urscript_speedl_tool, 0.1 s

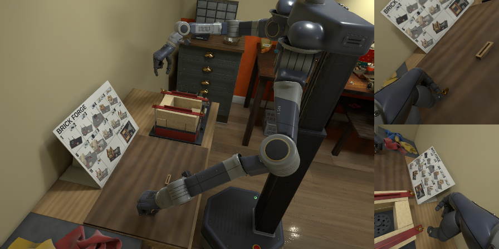R -85 545 1170, 0 100 -4, -84 -2 -54, 28, tips 16 17 125, 15 77 126, 6 43 74, -10 40 66, -22 39 60. L -67 804 535, 0 100 -1, 89 0 -46, 0, tips 15 -40 124, 16 -54 126, 6 -44 71, -10 -40 63, -21 -39 57. Base. Camera 832, 5 59 80, 100 -8 0

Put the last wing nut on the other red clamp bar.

speedl(in_tool([0.000, 0.000, 0.000, 0.00, 0.00, 0.00]), a=5) # right
rq_move(181) # right
set_thumb([0.000, 0.000, 0.000]) # right
set_index([0.000, 0.000, 0.000]) # right
set_middle([0.000, 0.000, 0.000]) # right
set_ring([0.000, 0.000, 0.000]) # right
set_little([0.000, 0.000, 0.000]) # right
speedl(in_tool([0.030, -0.009, -0.120, 0.00, 0.00, 0.09]), a=5) # left
rq_move(255) # left
set_thumb([0.000, 0.000, 0.000]) # left
set_index([0.000, 0.000, 0.000]) # left
set_middle([0.000, 0.000, 0.000]) # left
set_ring([0.000, 0.000, 0.000]) # left
set_little([-0.005, -0.001, -0.014]) # left
set_base([0.000, 0.000, 0.00])
